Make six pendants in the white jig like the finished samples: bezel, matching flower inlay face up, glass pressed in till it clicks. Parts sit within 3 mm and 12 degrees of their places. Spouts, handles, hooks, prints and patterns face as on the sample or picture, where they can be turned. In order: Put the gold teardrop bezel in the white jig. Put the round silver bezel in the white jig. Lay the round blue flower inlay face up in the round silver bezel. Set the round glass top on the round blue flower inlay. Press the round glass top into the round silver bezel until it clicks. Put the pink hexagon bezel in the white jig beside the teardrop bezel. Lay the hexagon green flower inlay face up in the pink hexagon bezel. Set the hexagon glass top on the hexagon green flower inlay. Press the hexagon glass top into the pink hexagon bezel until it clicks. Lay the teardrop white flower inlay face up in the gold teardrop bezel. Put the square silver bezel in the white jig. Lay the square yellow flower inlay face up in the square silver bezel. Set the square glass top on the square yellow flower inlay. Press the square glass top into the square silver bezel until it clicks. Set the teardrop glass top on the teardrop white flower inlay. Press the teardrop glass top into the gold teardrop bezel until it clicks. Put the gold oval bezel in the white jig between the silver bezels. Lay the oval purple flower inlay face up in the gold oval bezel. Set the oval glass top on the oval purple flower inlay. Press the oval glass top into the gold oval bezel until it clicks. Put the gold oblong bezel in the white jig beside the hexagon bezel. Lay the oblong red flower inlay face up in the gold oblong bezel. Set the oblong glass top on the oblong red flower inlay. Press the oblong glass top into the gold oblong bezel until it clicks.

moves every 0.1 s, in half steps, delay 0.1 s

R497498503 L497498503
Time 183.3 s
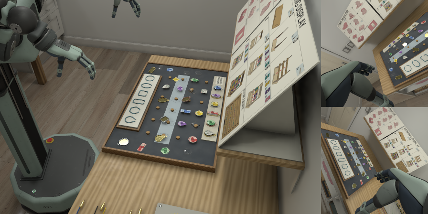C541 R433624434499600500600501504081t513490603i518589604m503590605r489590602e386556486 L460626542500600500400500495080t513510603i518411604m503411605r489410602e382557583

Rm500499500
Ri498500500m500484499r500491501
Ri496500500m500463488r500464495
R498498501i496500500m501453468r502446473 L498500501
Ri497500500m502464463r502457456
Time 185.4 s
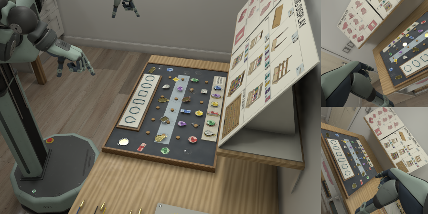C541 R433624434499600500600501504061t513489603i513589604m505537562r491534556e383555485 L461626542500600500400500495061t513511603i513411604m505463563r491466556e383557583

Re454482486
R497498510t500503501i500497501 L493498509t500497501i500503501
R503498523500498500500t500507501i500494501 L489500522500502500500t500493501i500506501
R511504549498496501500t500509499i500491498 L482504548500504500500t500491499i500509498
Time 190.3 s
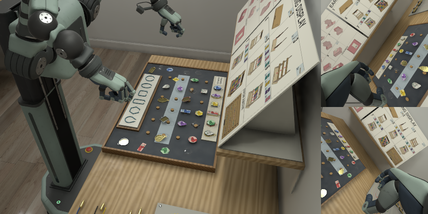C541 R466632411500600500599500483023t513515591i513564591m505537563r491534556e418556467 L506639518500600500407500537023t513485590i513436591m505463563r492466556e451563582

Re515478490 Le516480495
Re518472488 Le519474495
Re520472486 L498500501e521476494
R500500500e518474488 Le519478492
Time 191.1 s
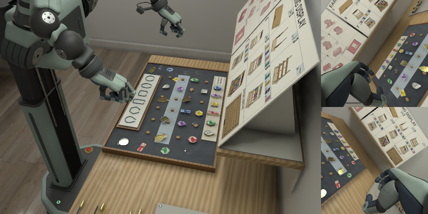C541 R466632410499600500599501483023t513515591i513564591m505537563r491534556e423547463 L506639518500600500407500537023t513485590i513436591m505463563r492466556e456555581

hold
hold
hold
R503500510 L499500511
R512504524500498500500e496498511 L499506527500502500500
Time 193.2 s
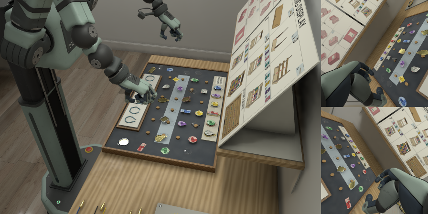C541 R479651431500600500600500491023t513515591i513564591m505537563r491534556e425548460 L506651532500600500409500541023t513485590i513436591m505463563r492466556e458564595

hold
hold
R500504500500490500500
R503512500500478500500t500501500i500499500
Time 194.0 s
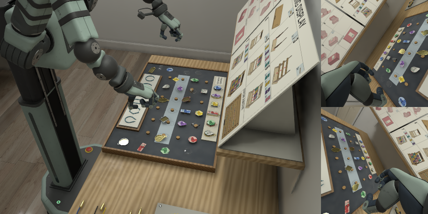C541 R482659431500600500595500532020t513517590i514562591m505537562r491534555e432553442 L506651532500600500409500541023t513485590i513436591m505463563r492466556e458564595

R518548503500424500500r500500501
R517548505500424500500t500499500
R517548505500424500500
R517548505500426500500m500500499
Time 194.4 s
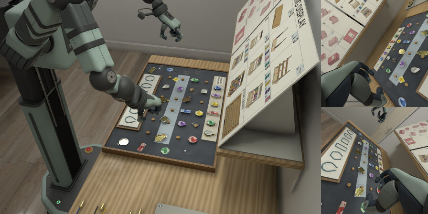C541 R486669432499600500565500576021t513516591i514563592m505537563r491534556e442566430 L506651532500600500409500541023t513485590i513436591m505463563r492466556e458564595

R517548505500424500500
R517550505500426500500
R517550505500428500500
R517550505500432500500
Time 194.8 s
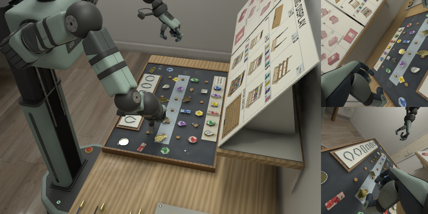C541 R490680432499600500517500599021t513516591i514563592m505537562r491534556e451582425 L506651532500600500409500541023t513485590i513436591m505463563r492466556e458564595

R513542503500448500500
R507530502500468500500
R501516502502484499500
hold
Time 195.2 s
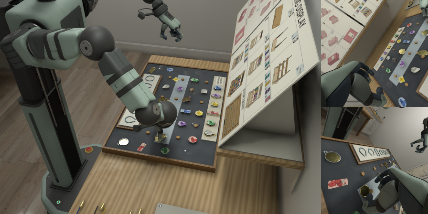C541 R493687433499600500489500599021t513516591i514563592m505537562r491534556e455594424 L506651532500600500409500541023t513485590i513436591m505463563r492466556e458564595

R497500500499500498500
hold
hold
hold
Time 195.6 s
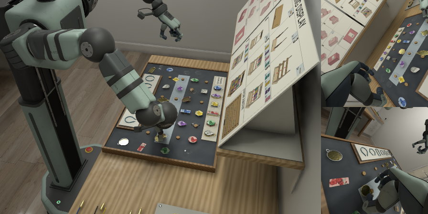C541 R493687433499600500489500599021t513516591i514563592m505537562r491534556e455594424 L506651532500600500409500541023t513485590i513436591m505463563r492466556e458564595

hold
R497498503
hold
hold
hold
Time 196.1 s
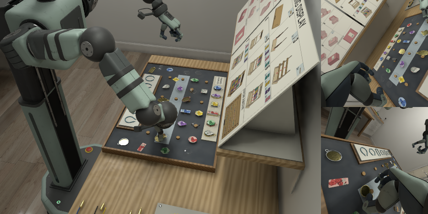C541 R493687433499600500489500599021t513516591i514563592m505537562r491534556e455594424 L506651532500600500409500541023t513485590i513436591m505463563r492466556e458564595

R496514501
R496530501502498499500
R496536501502496499500
R497528500
R497518500
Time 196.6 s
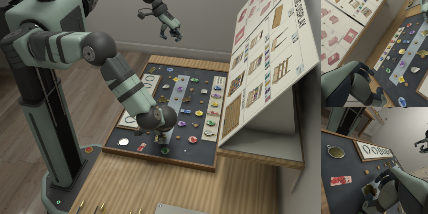C541 R492693433500600500488500599021t513516591i514563592m505537562r491534556e456599424 L506651532500600500409500541023t513485590i513436591m505463563r492466556e458564595

R496510501
R496504501
hold
hold
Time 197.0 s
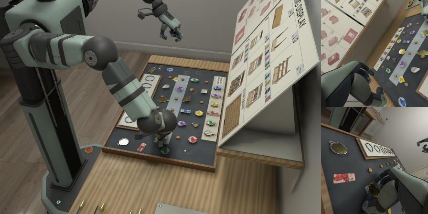C541 R492695433500600500488500599021t513516591i514563592m505537562r491534556e456600424 L506651532500600500409500541023t513485590i513436591m505463563r492466556e458564595

Rt500504500i500496500
Rt501505500i501495500
hold
Rt500498500i501495500
Ri500495500
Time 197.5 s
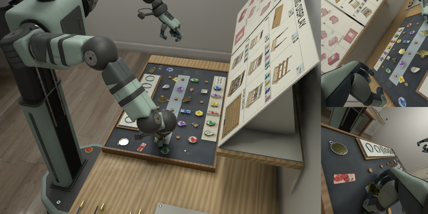C541 R492695433500600500488500599015t514520591i514558591m505537562r491534556e456600424 L506651532500600500409500541023t513485590i513436591m505463563r492466556e458564595

Ri500495500
Rt500501499i500499499r500500499
Rt500505499i500498499m500500498r500500497
Rm500500497
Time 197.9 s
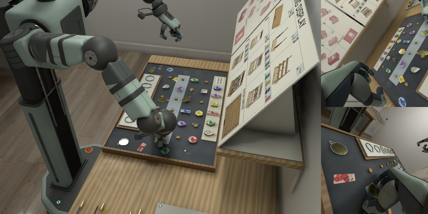C541 R492695433500600500488500599015t514518590i515555591m505537562r491534555e456600424 L506651532500600500409500541023t513485590i513436591m505463563r492466556e458564595

Rt500503500
Rm500500497r500500498
Ri500496499r500500498
Rt501503499m500500497r500500498
Ri501495498r500500498
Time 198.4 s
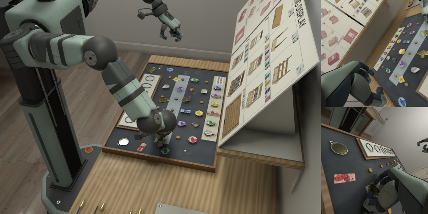C541 R492695433500600500488500599014t514520591i514556592m505537558r491534552e456600424 L506651532500600500409500541023t513485590i513436591m505463563r492466556e458564595

R498498501t500503498m500500498r500501498
R498496501i501496498m500501498
R498494501r500501499
R497486500
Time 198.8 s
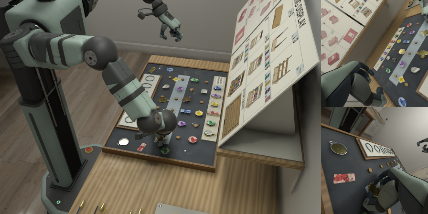C541 R492694433500600500488500599014t515520591i515556592m505537555r491535549e456600424 L506651532500600500409500541023t513485590i513436591m505463563r492466556e458564595

R496474501
R491464505500502500500t499501499i500497499
R483460511500506500500t499500499m500499501
R466466525500512500500m500499502r500500501
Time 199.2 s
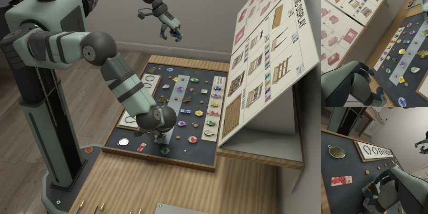C541 R491689433500600500489500599014t514521591i514557592m505538554r491535549e455593425 L506651532500600500409500541023t513485590i513436591m505463563r492466556e458564595

R444476542500520500500
R430486554498526501500
R424494559498530501500
R423500560500530500500
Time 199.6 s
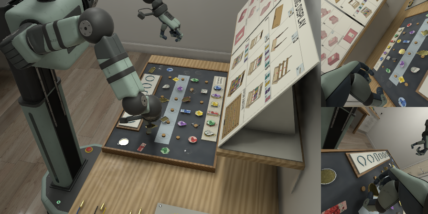C541 R480685442500600500504500600014t514520590i514556592m505537556r491535550e454580436 L506651532500600500409500541023t513485590i513436591m505463563r492466556e458564595

R423504557501528502500i501496499
R435506547501524502500t500502499i501496498
R455510534500516500500t500503499i501495498m500500499r500500499
R474510519500510500500
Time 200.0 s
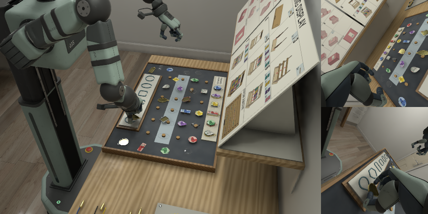C541 R467686453500600500522500597014t514520591i515556592m505537556r491535550e452576441 L506651532500600500409500541023t513485590i513436591m505463563r492466556e458564595

R488508507t499502499i500497499
Rm500500501r500500501
hold
hold
